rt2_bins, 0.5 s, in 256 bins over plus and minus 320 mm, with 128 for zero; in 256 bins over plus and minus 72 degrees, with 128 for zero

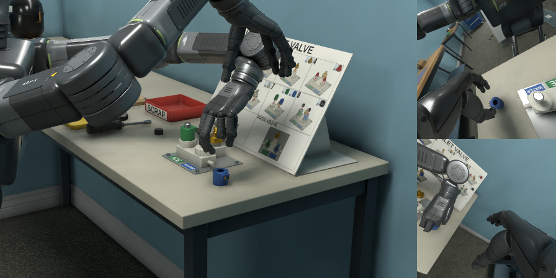R 541 -222 282, 0 0 -100, 92 38 0, 96, tips 15 -12 123, 21 106 124, 4 106 125, -13 107 122, -28 104 102. L 510 -55 88, -1 0 -100, 82 58 -1, 45, tips 15 -17 124, 24 -77 125, 6 -77 125, -10 -40 66, -22 -39 59. Camera 261 -1452 564, 15 94 -31, 99 -16 1

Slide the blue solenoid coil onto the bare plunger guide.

0 128 128 128 128 128 128 0 128 128 128 128 128 128 128 128 128 128 128 128 128 128 128 129 125 121 128 128 120 134 128 128 128 128 128 128 128 128 128 128 128 128 128 128 128
